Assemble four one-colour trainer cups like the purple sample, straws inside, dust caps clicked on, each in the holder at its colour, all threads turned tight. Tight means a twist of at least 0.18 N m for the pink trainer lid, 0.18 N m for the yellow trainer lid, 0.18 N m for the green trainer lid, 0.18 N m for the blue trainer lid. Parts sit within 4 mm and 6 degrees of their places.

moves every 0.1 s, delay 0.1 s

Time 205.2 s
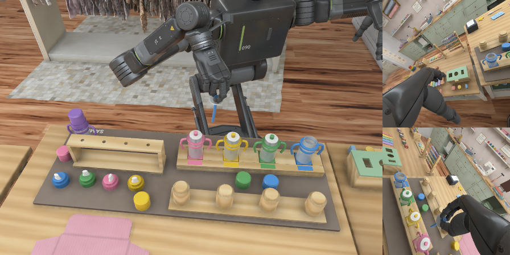C545 R520632416500600500552500415005t515536624i524555626m506557625r490543556l478542551e448635454 L642624468500600500470500595096t515512623i521394624m504394625r487393622l472396602e691613533

R556499500i498493497e536482473
R557499500t502507498e541487473
R557500500e543486476
R557499500e542482480
R556499500t502509497
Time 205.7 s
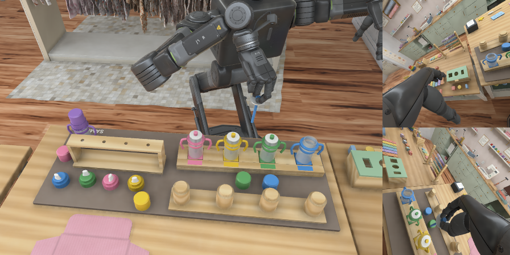C545 R550632416499600501552501415005t515535625i524555626m506556625r490543556l478542551e469627439 L642624468500600500470500595096t515512623i521394624m504394625r487393622l472396602e691613533

R556499500t502510497
R557500500t502511497i498492498m500497499
R556502500i498492497
R554506500
R550515501
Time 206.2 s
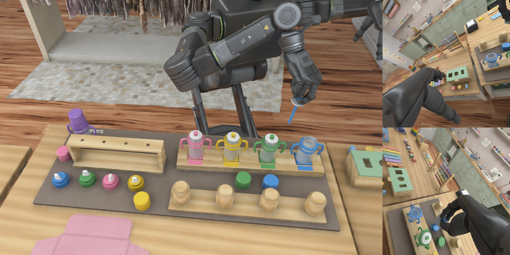C545 R582634415499600501552501415005t515536625i524555626m506557625r490543556l478542551e499622431 L643625468500600500470500595096t515512623i521394624m504394625r487393622l472396602e691613533

R544527501
R531539500e521516499
R518549500
R506554500
R500556501t502509497
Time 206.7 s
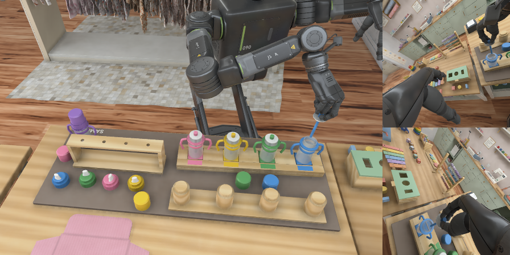C545 R597654415499600500553501415005t515536625i524555626m506557625r490543556l478542551e509631431 L642625468500600500470500595096t515512623i521394624m504394625r487393622l472396602e691613533

R498549500t502507498i499494498m500498499
R499537501
R499523501
R499510501
R499503501
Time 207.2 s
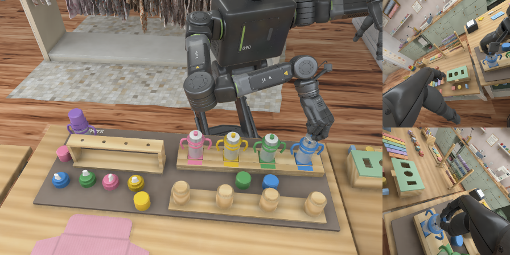C545 R597671415500600500552500415005t515535625i525555626m506557625r490543556l478542551e506641431 L642625468500600500470500595096t515512623i521394624m504394625r487393622l472396602e691613533

hold
hold
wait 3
R497498501
hold
hold
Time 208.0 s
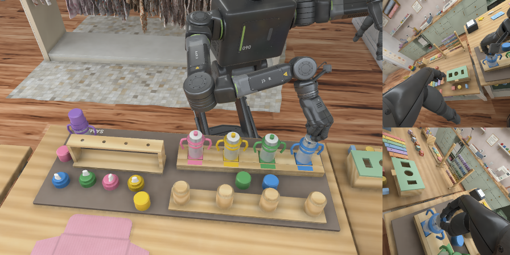C545 R596671415500600500552500415005t515535625i525555626m506557625r490543556l478542551e506641432 L642625468500600500470500595096t515512623i521394624m504394625r487393622l472396602e691613533

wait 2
R498501500
R498503500
R498504501
R498504501
R499504501499501500500
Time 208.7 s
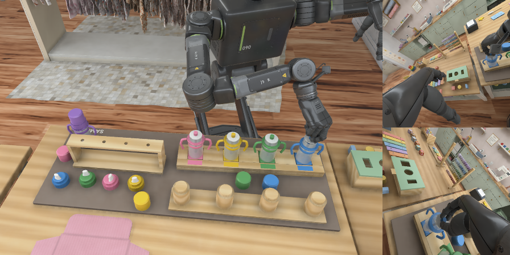C545 R596673415500600500552500415005t515535625i525555626m506557625r490543556l478542551e505642432 L642625468500600500470500595096t515512623i521394624m504394625r487393622l472396602e691613533

R499503500
R499501501500500500500
hold
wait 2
Rt501504499i499497499m500499500
Rt499500500i500499500m500499500
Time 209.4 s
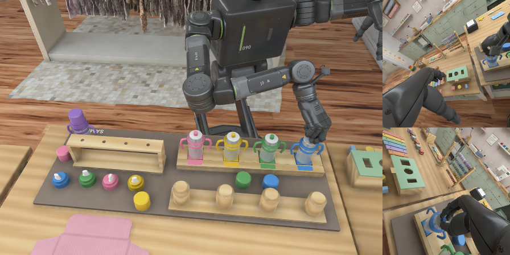C545 R596674415500600500552500415005t515535625i525555626m506557625r490543556l478542551e506643432 L642625468500600500470500595096t515512623i521394624m504394625r487393622l472396602e691613533

Rt500499500i500501500m500501500
Rt500498500i500502500m500502500
Rt501498500i500503500m500503500
Rt500497500i500503500m500503500
Rt500496500i500507500m500505500r500498503l500499503
